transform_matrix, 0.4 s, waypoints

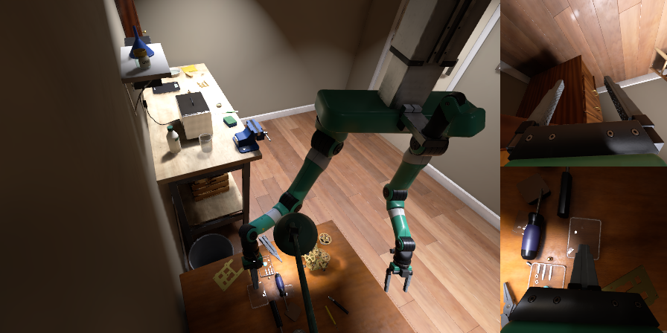R 370 -470 784, 51 14 -85, 26 -96 0, 0. L 329 200 637, 48 0 -88, 0 100 0, 80. Base. Camera 746 -509 1845, -72 1 -70, 0 100 1
right matrix: 0.818 0.263 0.512 0.370 0.222 -0.965 0.140 -0.470 0.531 -0.001 -0.848 0.784; gripper: 0.000
left matrix: -0.877 0.000 0.481 0.329 0.001 1.000 0.001 0.200 -0.481 0.001 -0.877 0.637; gripper: 0.080
base: 0.000 0.000 0.000

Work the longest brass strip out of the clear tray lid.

right matrix: 0.818 0.264 0.510 0.368 0.224 -0.964 0.140 -0.471 0.529 0.000 -0.848 0.779
left matrix: -0.877 0.001 0.480 0.329 0.001 1.000 0.000 0.200 -0.480 0.001 -0.877 0.637
